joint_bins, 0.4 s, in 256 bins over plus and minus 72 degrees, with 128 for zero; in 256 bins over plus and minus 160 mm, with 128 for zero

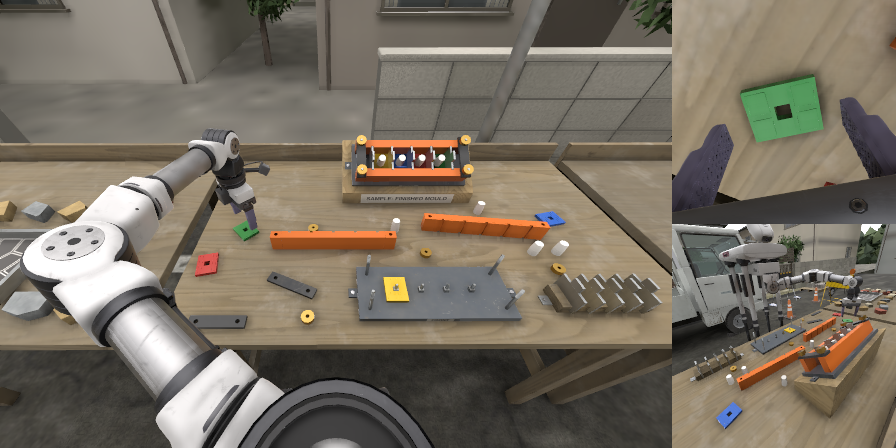R joints -62 99 99 75 79 84 35, 795 260 56, -1 0 -100, -73 -69 0, 80. Torso joints 599. Base. Head 0 45. Camera 251 0 573, 71 0 -71, 0 -100 0

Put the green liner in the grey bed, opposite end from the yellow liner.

127 123 132 129 132 123 128 186 128 128 128 128 128 128
